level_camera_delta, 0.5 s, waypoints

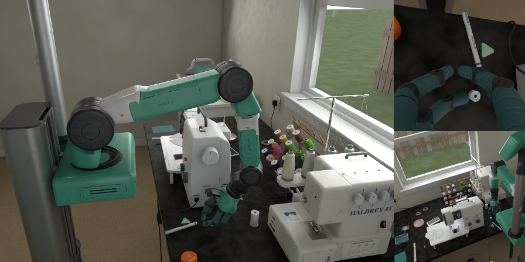R 44 741 935, -51 85 11, -22 -25 94, 5, tips 18 -15 147, 18 6 145, -18 48 147, -18 5 136. Camera 795, 0 40 92, 100 0 0

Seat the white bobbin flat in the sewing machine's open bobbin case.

R506536518500500500499t500500500i500500500m500500500r500500501
